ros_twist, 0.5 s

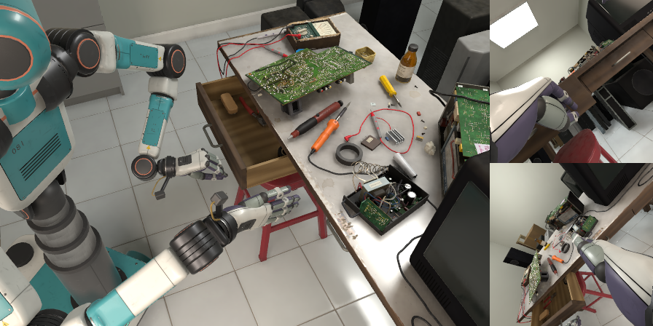R 516 142 282, -39 91 -13, 87 32 -38, 27, tips 56 104 74, 27 141 91, 4 150 97, -17 141 92, -40 121 80. L 338 321 19, 64 38 -67, -58 -34 -74, 0, tips 15 -44 122, 21 -61 122, 4 -51 123, -12 -51 119, -28 -54 107. Camera 724 -378 976, -26 61 -75, 92 39 -1

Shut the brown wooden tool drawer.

right_twist: {linear: {x: -0.001, y: 0.001, z: -0.001}, angular: {x: 0.00, y: 0.00, z: 0.00}}
right_gripper: {position: 0.026}
right_thumb: {thumb_x: 0.000, thumb_y: 0.000, thumb_z: 0.000}
right_index: {index_x: 0.000, index_y: 0.000, index_z: 0.000}
right_middle: {middle_x: 0.000, middle_y: 0.000, middle_z: 0.000}
right_ring: {ring_x: 0.000, ring_y: 0.000, ring_z: 0.000}
right_little: {little_x: 0.000, little_y: 0.000, little_z: 0.000}
left_twist: {linear: {x: 0.066, y: 0.069, z: -0.002}, angular: {x: 0.06, y: -0.12, z: -0.01}}
left_gripper: {position: 0.000}
left_thumb: {thumb_x: 0.001, thumb_y: -0.010, thumb_z: -0.005}
left_index: {index_x: 0.000, index_y: 0.005, index_z: -0.001}
left_middle: {middle_x: -0.001, middle_y: 0.002, middle_z: 0.000}
left_ring: {ring_x: 0.000, ring_y: 0.000, ring_z: 0.000}
left_little: {little_x: 0.000, little_y: 0.000, little_z: 0.000}
